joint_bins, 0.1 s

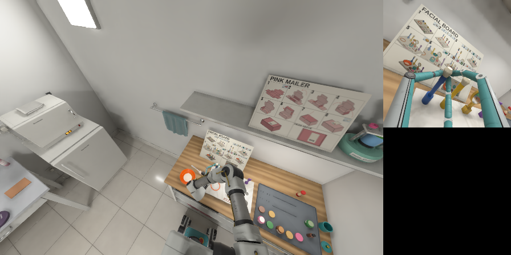R joints 86 -16 -144 90 -152 108 55, 586 -1 131, 95 -29 -10, -28 -96 8, 12, tips 0 -17 199, 12 8 198, -2 6 196. Torso joints 441. Base. Camera 50 27 1165, 62 24 -74, 36 -93 0

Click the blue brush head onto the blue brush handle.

128 128 128 128 128 128 128 13 128 128 128 128 128 128 127 128 128 128 128 128 128
